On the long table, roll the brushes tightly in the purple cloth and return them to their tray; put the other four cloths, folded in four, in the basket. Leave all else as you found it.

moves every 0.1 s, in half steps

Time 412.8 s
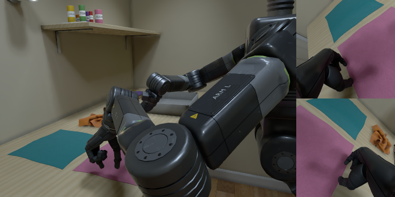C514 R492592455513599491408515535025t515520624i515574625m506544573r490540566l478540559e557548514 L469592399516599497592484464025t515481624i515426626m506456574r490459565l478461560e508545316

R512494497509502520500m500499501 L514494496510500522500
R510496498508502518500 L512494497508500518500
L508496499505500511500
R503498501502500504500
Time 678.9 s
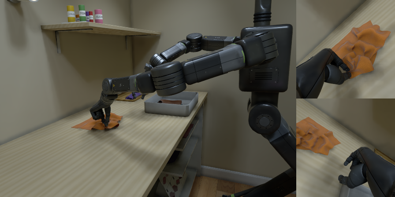C514 R486574547496599491409500541018t515524625i515570625m506543574r490540566l479539559e571501588 L447592492506600507582499442000t515463625i517448626m506455563r490457556l478458551e517529418

L529486461500488500500
L528488464500488500500
L527488467500488500500
L524488470500490500500
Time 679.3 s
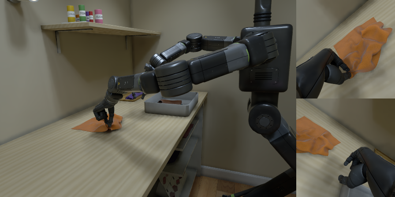C514 R486574547496599491409500541018t515524625i515570625m506543574r490540566l479539559e571501588 L453590484505600508587500450000t515463625i517448626m506455563r490457556l478458551e520528408

L521490473500492500500
L519490479500492500500
L513494486
hold
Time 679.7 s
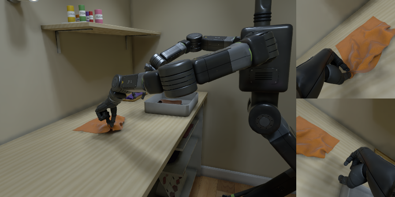C514 R486574547496599491409500541018t515524625i515570625m506543574r490540566l479539559e571501588 L456589480504600508589500454000t515463625i517448626m506455563r490457556l478458551e522527402

hold
L503498503
hold
hold
hold
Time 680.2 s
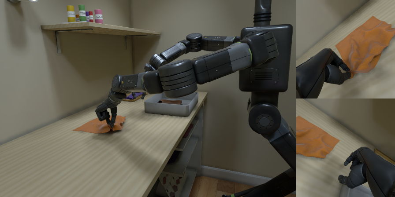C514 R486574547496599491409500541018t515524625i515570625m506543574r490540566l479539559e571501588 L456589480505600508589500454000t515463625i517448626m506455563r490457556l478458551e522527402

hold
hold
hold
R484508494
R465518485502500499500
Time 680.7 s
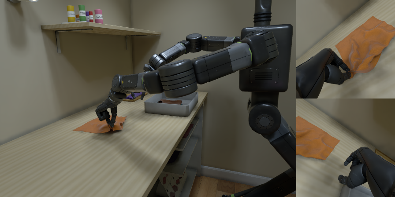C514 R484575547496600491409500541018t515524625i515570625m506543574r490540566l479539559e570501587 L456589480505600508589500454000t515463625i517448626m506455563r490457556l478458551e522527402

R451528478
R446530476502500499500
R441534473502500499500
R438534472502500499500
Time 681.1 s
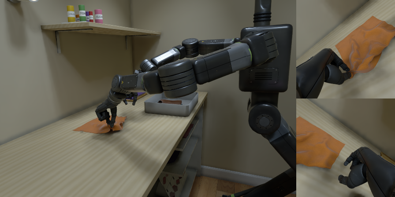C514 R473581542498600492409501541018t515524625i515570625m506543574r490540566l479539559e563509576 L456589480505600508589499454000t515463625i517448626m506455563r490457556l478458551e522527402

R439536474502500499500
R445538478
R458540483e483566416
R468540488e493564418
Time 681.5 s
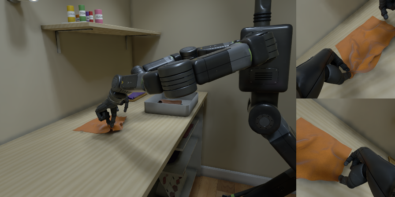C514 R461590537499600493409502541018t515524625i515570625m506543574r490540566l479539559e557520558 L456589480505600508589500454000t515463625i517448626m506455563r490457556l478458551e522527402

R485538496e499552437 L503496501
R497532499e502536460
R503526503e503526477
R505520502503500501500
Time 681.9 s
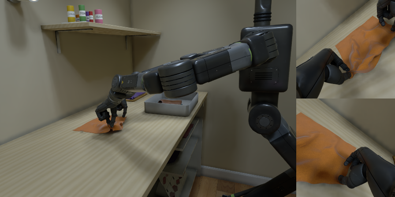C514 R459597536498600493409501541018t515524625i515570625m506543574r490540566l479539559e558528549 L456589480505600508589500454000t515463625i517448626m506455563r490457556l478458551e522527402

R503512503
R504508500
R504506500
hold
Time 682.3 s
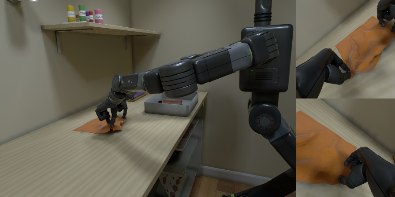C514 R459598536498600494409501541018t515524624i515570625m506543574r490540566l479539559e558529547 L456589480505600508589500454000t515463625i517448626m506455563r490457556l478458551e522527402

hold
hold
hold
R513506501 L513500499
R525506498t501499500 L524500496
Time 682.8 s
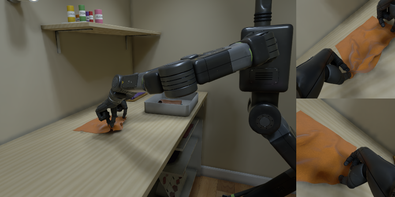C514 R459598536498600494409501541018t515524624i515570625m506543574r490540566l479539559e558529548 L456589480505600508589500454000t515463625i517448626m506455563r490457556l478458551e522527402

R533506496 L531502495498498501500
R537506495t500495501e512508554 L532502497
R539504494t499494501e517516549 L535502496
R541504495t499493501e517520545 L537502495499498498500
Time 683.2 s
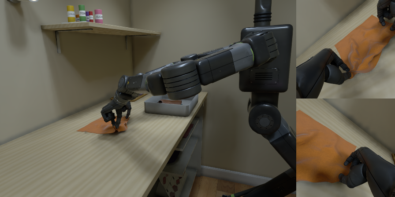C514 R466598535498600494409501541015t516527624i515570625m506543574r490540566l479539559e560530560 L462590479504600507589500455000t515463625i517448626m506455563r490457556l478458551e524527398

R543504494t498493501 L539504494
R545504494t498493501 L541506493500498500500
R547504493 L543506494
R550504494t498494501 L543502494498498501500e511496480
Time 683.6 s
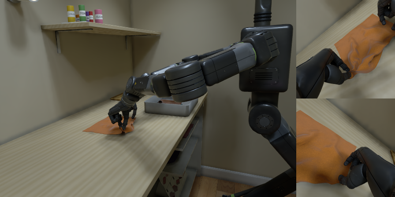C514 R473598534498600494409500541018t515524624i515570625m506543574r490540566l479539559e563531568 L470591477504600508590499456000t515463625i517448626m506455563r490457556l478458551e527528394

R550506494 L545504494e510496483
R548506495 L545504494e512498482
R548506495 L545506494500498500500
R547506493 L543506492
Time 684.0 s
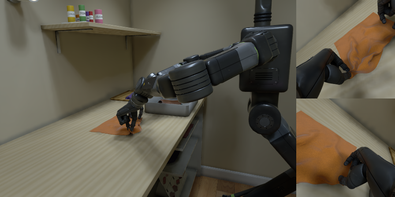C514 R482598532498600494409500541019t515523624i515570625m506543574r490540566l479539559e566532575 L479593476504600507590499457000t515463625i517448626m506455563r490457556l478458551e529527390

R545506494 L539504494
R543506494t499496501 L538504497
R541506495 L535502496498498501500
R538506497e509500516 L533502496
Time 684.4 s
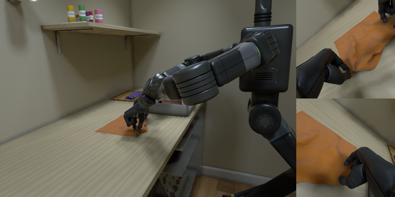C514 R489598531498600494409500541019t515523624i515570625m506543574r490540566l479539559e569532579 L486594475504600507591499458000t515463625i517448626m506455563r490457556l478458551e531528388

R536506497e508498514 L531502495
R532506497 L526502495
R523506499 L516500497
L509500500
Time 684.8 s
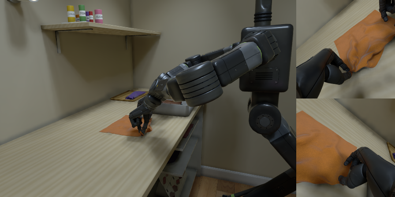C514 R494598530498600494409500541019t515523625i515570625m506543574r490540566l479539559e570532581 L491595473503600506591499459000t515463625i517448626m506455563r490457556l478458551e533528386

hold
Rt500497500
hold
R505506502500500500500 L501498502500498500500
R505504502t500494501i500503500 L503496501t502483494i503517493m500500501r500500501l500500501
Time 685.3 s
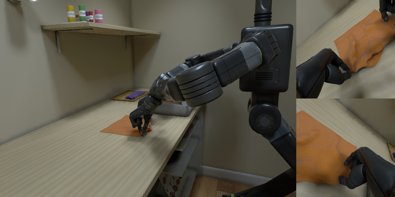C514 R495598530498600494409501541019t515523624i515570625m506543574r490540566l479539559e570532582 L491595474504600506591499459000t515463625i517448626m506455563r490457556l478458551e533528386

R505500502500502500500 L506494499500500500500t500496498i500503498m500501505r500501502l501501503
R506496499500504500500t500494501i500502500 L508490499t500511499i499486500m500501509r500502505l501502507
R506490499500504500500t500495500 L506484498t500517500i499480500m500499507r500502508l500501504
R504486500500504500500 L502482499t500518500i499480499m500500506l500501502
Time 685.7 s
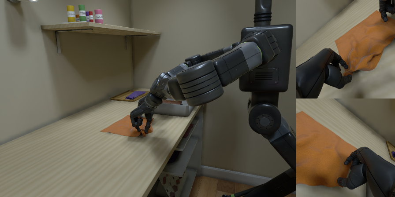C514 R495597530498600494410501543026t515517625i515573625m506543574r490540566l479539559e570532582 L492593473504600506591499459016t515474624i516432626m506455571r490459563l478460556e533528385

R501482502500504500500t500501499 L499480503t500509500i499490499r500501505l500500502
R501482502500506500500t500504499 L499480503r500500502
R503484501t500504500 L497480503
R502486499501504502500 L496484502i500501500m500500501l500500502
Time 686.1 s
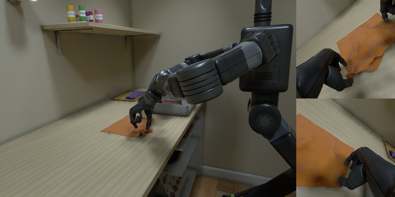C514 R495594530498600494411501545024t515519624i515573625m506543574r490540566l479539559e570531581 L491590473504600506591499459024t515480624i515427625m506456574r490460566l478460558e533526385

R501486502501504502500 L496486502
R497486503 L491488504500498500500
R489488509 L476486510500496500500
R480488515 L461486517500494500500
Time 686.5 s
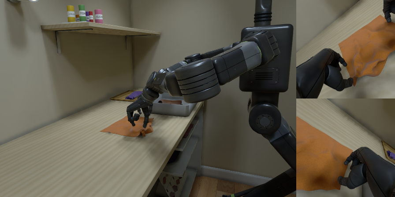C514 R493592531497600494412500547023t515520625i515573625m506543574r490540566l479539559e569530581 L488587475504600506592499461023t515480624i515427625m506456574r490460566l478460560e532526386

R475488517 L452488521500494500500
R473486518 L447490523e475498533
R471488519e493486494 L443494525500496500500e473498538
R468490522 L439496524e474500540
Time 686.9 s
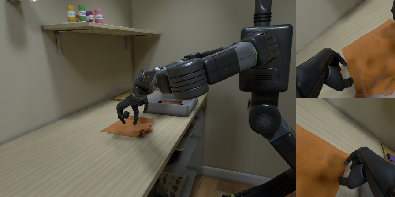C514 R488590534498600494412501547023t515520625i515573625m506543574r490540566l479539559e568528580 L477586479504600507593499463023t515480624i515427625m506456574r490460566l478460560e527526393

R466494523 L437500525
R466500523 L435502526
R466504523 L435502526
R469506524 L439506526
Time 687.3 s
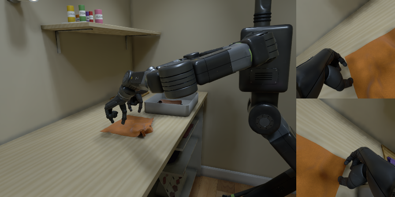C514 R479591539498600494412501547023t515520625i515573625m506543574r490540566l479539559e566528578 L462587484504600507593498464023t515480624i515427625m506456574r490460566l478460560e522527402

R471504519 L447512523
R475504517 L454516520
R479504516 L461520517
R484510513 L473524514
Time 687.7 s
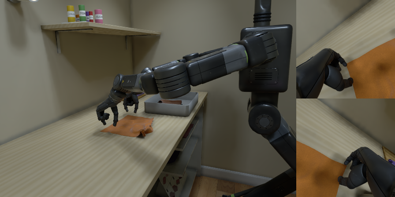C514 R474592542498600494412501547023t515520625i515573625m506543574r490540566l479539559e565528575 L454591488504600507593498464023t515480624i515427625m506456574r490460566l478460560e519529411

R492520508 L488530507
R501528502 L499530503
R504528498 L503526501e501508506
R504522500 L503520501e501504506
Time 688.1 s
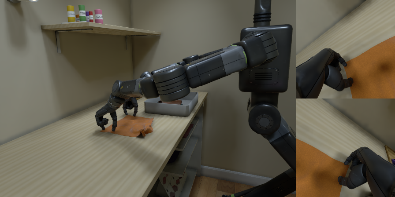C514 R473597543498600494412501547023t515520625i515573625m506543574r490540566l479539559e565531573 L452597489504600507593499464023t515480624i515427625m506456574r490460566l478460560e519532414

R503514501 L503514501
R503508501 L503510501
Lt500497500i500502500
Rt500501500 Lt501492499i501506499m500500497r500500498l501500498
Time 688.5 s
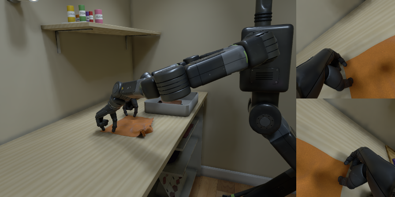C514 R473598543497600494412500547022t515521625i515573625m506543574r490540566l479539559e565532572 L452598489503600507593499464022t515479624i515428625m506456574r490460566l478460560e519532415

Lt501490499i501509499r500500497
Lm500500497r500500497l501499497
Lt500495499i500503500m500500497r500500497
Lt500498500m500500497r500500497l500500498
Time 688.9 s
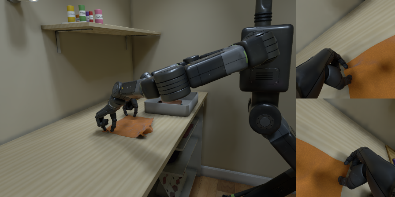C514 R473598543497600494412501547023t515520624i515573625m506543574r490540566l479539559e565532572 L452598489504600507593499464010t516471623i516435624m507456570r490460562l479460556e519532415

Rt501501500 Lt500500501i500499501m500500497r500500497l500500498
Lt500502501i500498501r500499498
Ri499500501 L504506498t500501501m499500500r500499500
Li499498501m500500502r500500502l500501501
R503506503 Lm500500503l500501502
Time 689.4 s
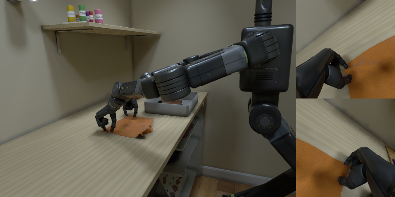C514 R473598543497600494412500547022t515521624i515572626m506543574r490540566l479539559e565532572 L452598489503600507593499464010t516471624i516435624m506456568r490459561l479460555e519532415

R503498503 Lr500500503l500501502
R507490501i500501500 Lm500500502l501500502
R514490498e501488513 Lm500500502
R519494494i500500499 Lr500500501
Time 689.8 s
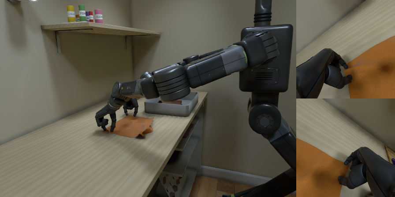C514 R474597543497600494412500547022t515521624i515573626m506543574r490540566l479539559e565531573 L452598489504600507593499464010t515471624i516436625m506457571r490459563l479461557e519532415

R515502495 Ll500500501
R506508499 Lm500500501
R503510501 Lr500500501
R502508499
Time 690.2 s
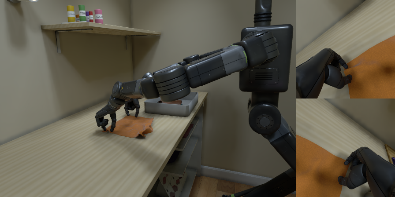C514 R476598542497600494412500547022t515521624i515573625m506543574r490540566l479539559e565531574 L452598489503600507593499464010t515471624i515436625m507457572r490459564l479461558e519532415

R503510501t499500500
hold
hold
Rt500504500i500497500 Lt500498500i500501500
R503508501t500505500i500496500 Lt500492498i501507498m500500499r499500499l500500499
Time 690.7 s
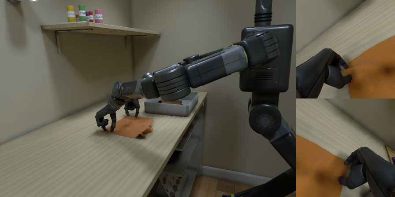C514 R476598542497600494412500547022t515521624i515573625m506543574r490540566l479539559e565531574 L452598489503600507593500464010t515471624i515436625m507457572r491459565l479461558e519532415

Lt501485496i502514496m500500497r499500497l500500497
Rt500505500i500496500 Lt501483494i502517494
Rt500505500i500496500 Li502511496m500500497r500500497
Rt500506500i500496500 Lt501490497i502510497m500500497r500500497l501499498
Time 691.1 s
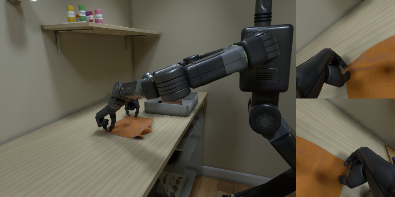C514 R476598542497600494412501547017t514523625i515569625m506543574r490540566l479539559e565531574 L452599489504600507593499464000t516461621i517445622m507457569r490459562l478461556e519533415

Ri500495500 Lt501490497m500500497l501499498
Rt500507499i500495500 Lt501489496m500500497r500499497l501499498
Rt501507499i501495500 Lt500488496i501511496m500500497l500499498
Ri501495500 Li501512496m500500497r500499497l500500498
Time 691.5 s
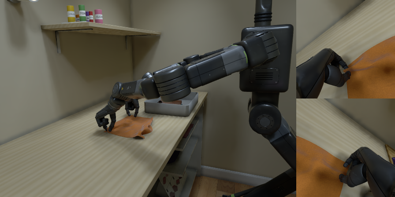C514 R476598542497600494412500547011t515528624i515564626m506543574r490540566l479539559e565531574 L452599489503600507593499464000t516461622i517445623m507457565r490459558l479459553e519533415

Ri501495500 Lt501487496m500499498l500499498
Rt500505500i500494500 Lt501486495i502512495r500499498
Ri500499500 Li502513495m500499499l500499499
Rt500503500i500499499 Lr500499499
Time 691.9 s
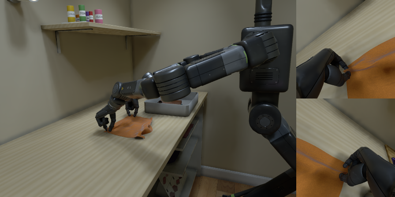C514 R475598542497600494412500547007t515531625i515562626m506543574r490540566l479539559e565531574 L452599489503600507593499464000t516461622i517446623m507456563r490458556l478458551e519533415

Rt500507498i501490497m500500499
Rt501513496i503482495m500500497r500500497l500501498 Lt501485495
Rt502519493i504478492l501500497
Rm500500497r500500497l501500497
